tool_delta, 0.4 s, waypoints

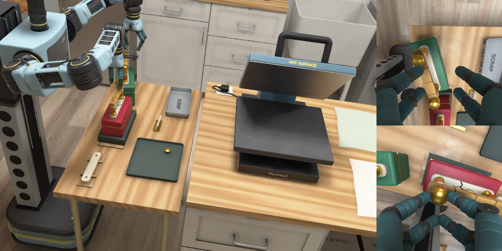R -225 878 1392, 0 100 0, 18 0 -98, 18, tips 19 -17 130, 19 17 131, -19 5 127, -19 -7 127. L -182 836 1638, 0 100 0, 99 0 -13, 44, tips 19 30 131, 19 -30 131, -19 -30 131, -19 30 131. Base. Camera 1090, 5 61 79, 100 -9 0

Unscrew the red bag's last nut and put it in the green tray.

R510516499499500376485t500515494i500476489m500490495r500510495 L500500500500500500501t500500500i500500500m500500500r500501500 B500500500
